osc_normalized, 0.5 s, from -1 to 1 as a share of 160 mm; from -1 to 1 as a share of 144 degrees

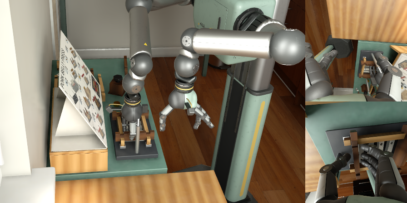R 501 107 75, -4 -9 -100, -28 -96 10, 25, tips 0 -23 144, 23 20 147, 0 20 146, -23 20 146. L 414 309 223, 0 0 -100, 96 -27 0, 96, tips 0 58 145, 23 -102 129, 0 -56 147, -23 -102 129. Base. Camera 1033 1304 1078, -38 -74 -55, -91 42 6

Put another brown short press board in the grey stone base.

[-0.007, -0.011, 0.447, -0.006, 0.000, 0.000, 0.72, 0.000, 0.046, -0.011, 0.000, -0.036, -0.005, 0.000, -0.022, -0.006, 0.000, -0.026, -0.007, 0.000, 0.000, 0.000, 0.000, 0.000, 0.000, -0.53, 0.000, 0.000, 0.000, 0.000, 0.000, 0.000, 0.000, 0.000, 0.000, 0.000, 0.000, 0.000, 0.000, 0.000, 0.000]
